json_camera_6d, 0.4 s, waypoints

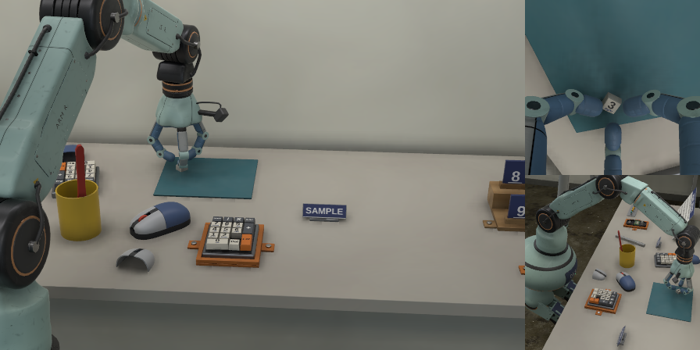R -165 -26 1769, 0 90 45, -74 30 -60, 24, tips 0 -20 133, 17 10 132, -17 10 132. Base. Camera 1592, 0 -89 -45
{"arm": {"position": [-0.165, -0.026, 1.769], "rotation": [0.671, 0.332, -0.663, -0.741, 0.296, -0.602], "gripper": 0.024, "thumb": [0.000, -0.020, 0.133], "index": [0.017, 0.010, 0.132], "middle": [-0.017, 0.010, 0.132]}, "base": [0.000, 0.000, 0.000]}

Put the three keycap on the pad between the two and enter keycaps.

{"arm": {"position": [-0.164, -0.014, 1.775], "rotation": [0.671, 0.333, -0.663, -0.741, 0.297, -0.602], "gripper": 0.024, "thumb": [0.000, -0.020, 0.133], "index": [0.017, 0.010, 0.132], "middle": [-0.017, 0.010, 0.132]}, "base": [0.000, 0.000, 0.000]}
